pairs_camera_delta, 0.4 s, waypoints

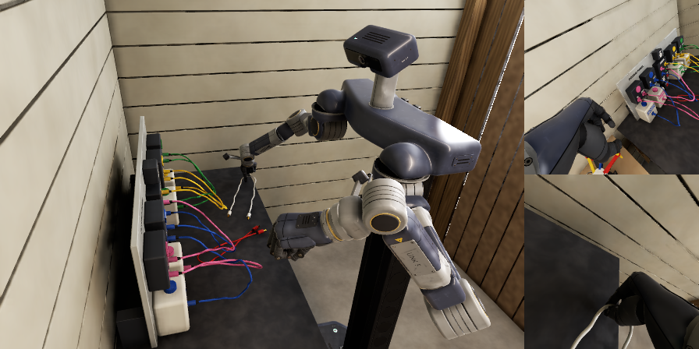R -86 22 1901, -2 87 50, 4 -50 87, 0, tips 14 41 125, 17 51 126, 6 44 64, -10 42 57, -22 41 51. L 47 154 733, -19 72 67, 95 31 -5, 12, tips 15 -28 124, 16 -66 125, 6 -44 75, -10 -40 66, -21 -39 59. Base. Camera 1014, 2 -86 -51

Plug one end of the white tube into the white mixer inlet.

R: position x=-1 y=+9 z=+7 rotation rx=+0.7 ry=+0.0 rz=+0.0 grip=+8 thumb thumb_x=+1 thumb_y=-13 thumb_z=-1 index index_x=-1 index_y=+14 index_z=+0 middle middle_x=+0 middle_y=-1 middle_z=+8 ring ring_x=+0 ring_y=-2 ring_z=+8 little little_x=+1 little_y=-2 little_z=+8 | L: position x=+0 y=+0 z=+0 grip=-1 thumb thumb_x=+0 thumb_y=+0 thumb_z=+0 index index_x=+0 index_y=+0 index_z=+0 middle middle_x=+0 middle_y=+0 middle_z=+0 ring ring_x=+0 ring_y=+0 ring_z=-1 little little_x=+1 little_y=+0 little_z=-1 | base forward=+0 left=+0 turn_left=+0.0
